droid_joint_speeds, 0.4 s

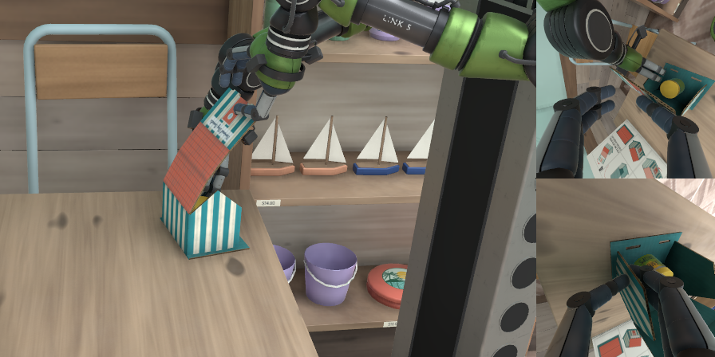R joints -7 -21 92 -22 -53 -71, 374 -168 801, 32 42 -85, -17 91 38, 0, tips 0 -3 140, 12 9 147, -12 9 146. L joints -38 -11 115 5 -96 -41, 352 -91 1003, 16 -74 -65, -9 64 -76, 29, tips 0 24 145, 12 -22 147, -12 -22 146. Torso joints 788. Base. Camera 802 922 1384, -41 -81 -43, -90 42 8

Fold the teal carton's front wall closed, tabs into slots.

[0.00, 0.00, 0.00, 0.00, 0.00, 0.00, 1.00, 0.000, 0.000, 0.000, 0.000, 0.000, 0.000, 0.000, 0.000, 0.000, -0.25, -0.20, -0.18, -0.04, 0.39, 0.22, 0.77, 0.000, 0.000, 0.000, 0.000, 0.000, 0.000, 0.000, 0.000, 0.000, 0.000, 0.000, 0.000, 0.000]
